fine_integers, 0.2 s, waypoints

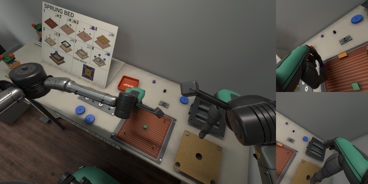R 494 -245 240, 0 0 -100, 100 0 0, 96, tips 15 -12 123, 21 106 124, 4 106 125, -13 107 122, -28 104 102. L 513 -13 42, 4 1 -100, -97 -26 -4, 4, tips 17 -33 106, 18 -59 108, 6 -45 65, -10 -42 57, -22 -41 52. Base. Camera 240 -152 603, 49 26 -83, 52 -85 4
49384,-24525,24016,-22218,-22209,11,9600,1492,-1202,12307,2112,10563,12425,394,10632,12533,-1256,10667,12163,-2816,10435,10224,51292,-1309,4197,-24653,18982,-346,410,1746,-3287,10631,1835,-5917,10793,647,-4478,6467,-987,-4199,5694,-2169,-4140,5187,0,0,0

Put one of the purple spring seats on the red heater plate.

49386,-24527,24012,-22221,-22210,9,9600,1492,-1201,12307,2112,10562,12425,393,10631,12533,-1256,10666,12164,-2816,10434,10224,51314,-1316,3659,-24656,18980,-344,0,1709,-3492,10515,1912,-5439,10602,648,-4487,6469,-999,-4175,5714,-2135,-4141,5185,0,0,0
